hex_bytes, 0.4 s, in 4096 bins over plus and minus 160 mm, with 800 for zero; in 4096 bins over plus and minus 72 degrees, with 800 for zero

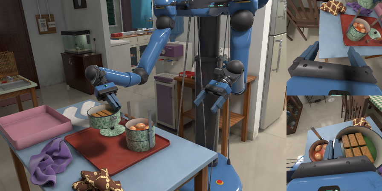R -138 379 973, 53 55 -64, -77 0 -64, 7. L 245 400 973, -68 62 -39, -50 0 87, 94. Base. Camera 598, -2 33 95, 100 6 0

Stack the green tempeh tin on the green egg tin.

AD5731668800800800FFB800800800800800800000800800800
